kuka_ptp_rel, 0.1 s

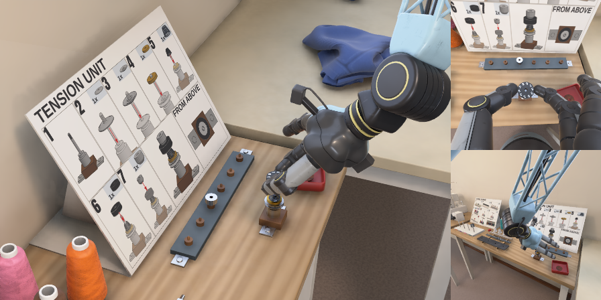R joints 52 45 52 144 37 -49 42, 609 -78 103, 63 -15 -76, -23 -97 0, 30, tips 0 -28 176, 30 105 170, 0 25 178, -30 105 171. Torso joints 479. Camera 532 808 778, 15 -80 -58, -98 -20 2

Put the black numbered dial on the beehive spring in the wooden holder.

PTP_REL {A1 -0.09, A2 0.35, A3 -0.20, A4 -0.04, A5 -0.29, A6 -0.22, A7 0.07}
GRIP(15.2)
